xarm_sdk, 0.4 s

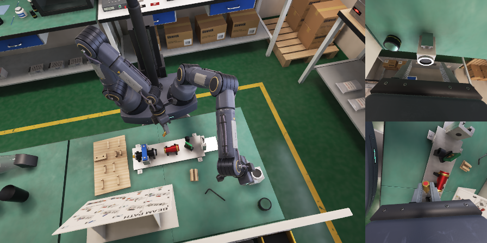R 312 25 104, 34 12 -94, 87 35 35, 19. L 616 365 125, -1 58 -82, -100 -2 0, 74. Base. Camera 820 74 1049, -50 4 -87, 18 98 -6
right.set_servo_cartesian([311.6, 24.6, 103.8, 159.3, 1.1, 111.8])
right.set_gripper_position(143)
left.set_servo_cartesian([616.1, 365.1, 124.8, 179.9, 35.1, -89.0])
left.set_gripper_position(572)
base.move(0.0, 0.0, 0.0)

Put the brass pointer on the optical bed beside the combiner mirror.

right.set_servo_cartesian([304.8, 75.2, 90.8, 163.8, 17.5, 143.4])
right.set_gripper_position(0)
left.set_servo_cartesian([615.9, 365.3, 124.9, 179.9, 35.1, -89.0])
base.move(-0.1, 0.1, 0.0)
